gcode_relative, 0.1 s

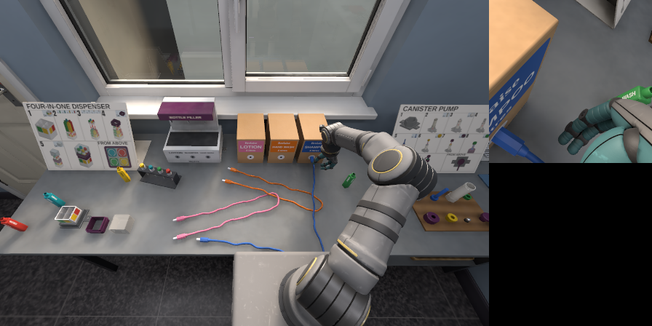R 551 -159 76, 18 42 -89, -12 -89 -44, 31, tips 13 18 104, 20 61 105, 6 61 105. Base. Head 0 52. Camera 15 158 772, 62 0 -79, 0 -100 0

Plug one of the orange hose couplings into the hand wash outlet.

G91 G1 X0.0 Y0.0 Z0.0 A0.0 B0.0 C0.0 S30.5
